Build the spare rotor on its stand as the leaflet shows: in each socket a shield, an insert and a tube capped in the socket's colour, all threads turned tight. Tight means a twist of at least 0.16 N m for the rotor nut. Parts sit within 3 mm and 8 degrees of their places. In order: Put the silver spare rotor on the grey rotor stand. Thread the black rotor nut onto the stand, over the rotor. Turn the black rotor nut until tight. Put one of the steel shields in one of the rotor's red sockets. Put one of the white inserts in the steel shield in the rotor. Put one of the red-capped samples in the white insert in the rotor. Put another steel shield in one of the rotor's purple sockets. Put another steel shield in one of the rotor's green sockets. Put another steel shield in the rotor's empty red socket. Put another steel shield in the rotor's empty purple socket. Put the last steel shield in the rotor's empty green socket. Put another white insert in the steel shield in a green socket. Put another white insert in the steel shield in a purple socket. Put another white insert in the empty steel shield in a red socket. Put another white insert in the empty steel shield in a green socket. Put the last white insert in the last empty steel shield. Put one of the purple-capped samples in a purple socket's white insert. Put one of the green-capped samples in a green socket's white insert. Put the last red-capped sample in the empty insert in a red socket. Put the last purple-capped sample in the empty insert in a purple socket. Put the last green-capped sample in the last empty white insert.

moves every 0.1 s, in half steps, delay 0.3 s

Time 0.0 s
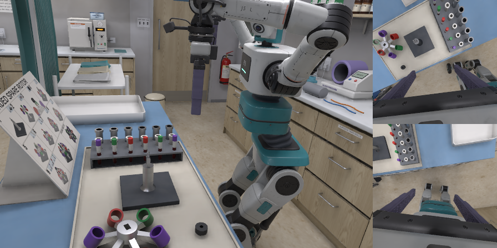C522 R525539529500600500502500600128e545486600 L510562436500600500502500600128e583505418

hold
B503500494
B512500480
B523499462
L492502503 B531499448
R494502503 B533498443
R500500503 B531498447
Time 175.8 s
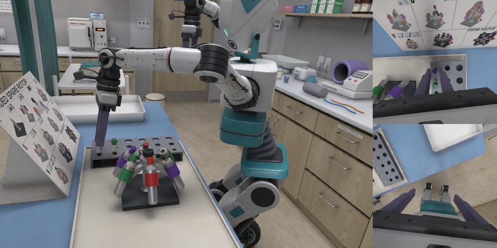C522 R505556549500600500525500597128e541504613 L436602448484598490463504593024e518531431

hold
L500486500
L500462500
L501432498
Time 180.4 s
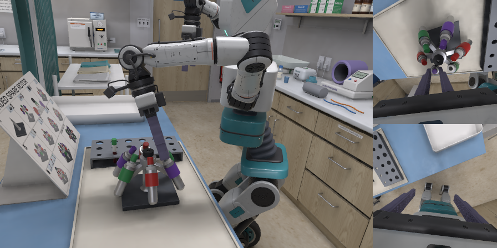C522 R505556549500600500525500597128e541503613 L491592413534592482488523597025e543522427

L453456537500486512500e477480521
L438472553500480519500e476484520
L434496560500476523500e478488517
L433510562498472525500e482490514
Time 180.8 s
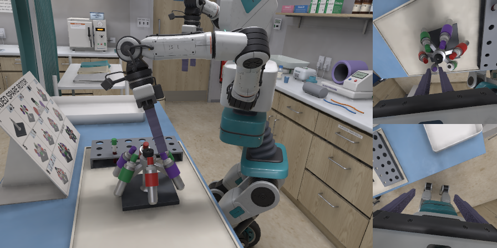C522 R505556549500600500525500597128e541503613 L485583417531594483483523596025e540518430

L433514562500472526500e483490515
L433514562499472528500e484492514
L433514562499472528500e482506503
L433514562500474526500e479506503
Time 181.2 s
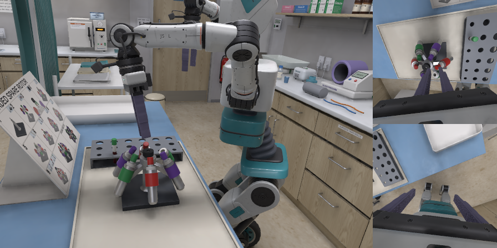C522 R505556549500600500525500597128e541503613 L472584428518597487463520591025e534515434

L433514562500474526500e476504504
L438518558500474526500e477508502
L447530547501476524500
L463542533503482518500
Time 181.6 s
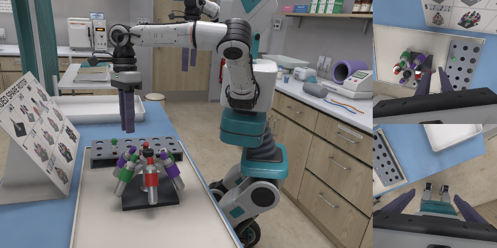C522 R505556549500600500525500597128e541503613 L458586442502599488442511581025e529516436

L480548516503490511500
L495548504
L498544499
L500532500
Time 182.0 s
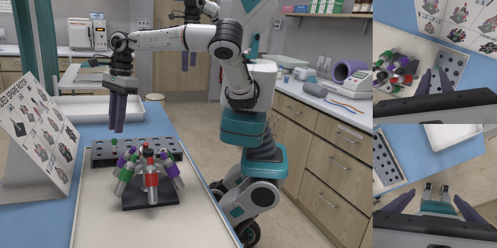C522 R505556549500600500525500597128e541504613 L448594451489599487429502570025e526517437

L500514500
hold
hold
L500500500500500500475
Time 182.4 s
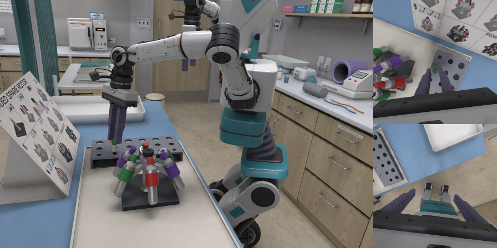C522 R505556549500600500525500597128e541504613 L447602451488599488429500570025e525519436

hold
hold
hold
hold
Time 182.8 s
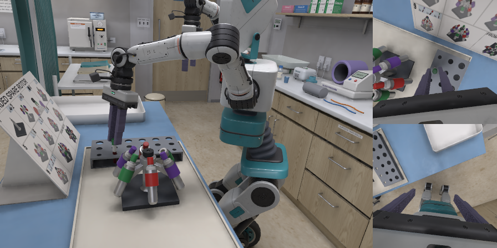C522 R505556549500600500525500597128e541504613 L447602451488599488429500570015e525519436

hold
L500488500
L500468500
L500444500
L500420500
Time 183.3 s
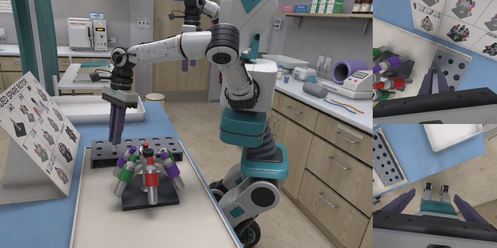C522 R505556549500600500525500597128e541504613 L447601451488599488429500570015e525519436

L510410492502500497500
L524414477507500493500e522486502
L540434459512500489500
L557458444516500482500
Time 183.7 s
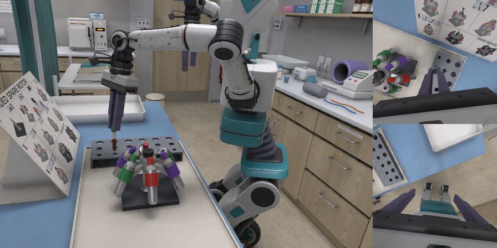C522 R505556549500600500525500597128e541504613 L448585451489599488429500570015e528516437

L565474434520500479500
L569482432521498478500
L570484430519498477500
L570484430519500477500e502518485
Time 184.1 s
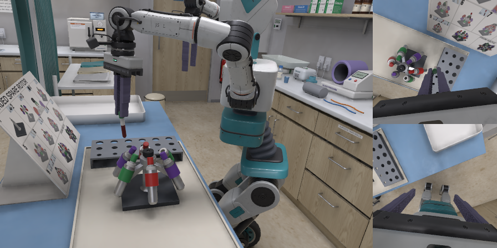C522 R505556549500600500525500597128e541503613 L461573438501600503429499570015e534519432

L568492434519500477500e499506494
L562506440518500478500e494502501
L546518453513500482500e493500503
L526530474507500488500e495508497
